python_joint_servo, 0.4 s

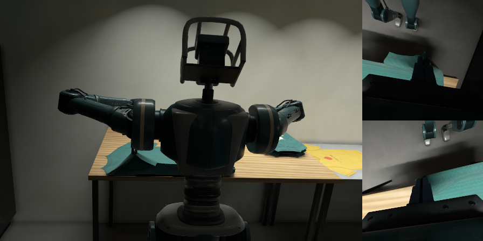R joints 96 46 -116 103 -77 78 -129, 395 -220 88, -27 0 -96, -1 100 0, 3. L joints 103 63 -108 122 -75 90 -123, 324 254 168, -27 -1 -96, -1 100 0, 4. Torso joints 447. Base. Camera -957 196 695, 95 -11 -28, -9 -99 7
right.servo_j([1.684, 0.799, -2.025, 1.792, -1.343, 1.354, -2.245])
right.gripper.move(0.003)
left.servo_j([1.805, 1.094, -1.893, 2.124, -1.301, 1.564, -2.140])
left.gripper.move(0.004)
torso.move(0.447)
base.move(0.000, 0.000, 0.000)

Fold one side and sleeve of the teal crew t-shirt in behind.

right.servo_j([1.662, 0.703, -2.006, 1.588, -1.222, 1.454, -2.362])
right.gripper.move(0.000)
left.servo_j([1.785, 0.923, -1.853, 1.805, -1.182, 1.678, -2.278])
left.gripper.move(0.000)
torso.move(0.450)
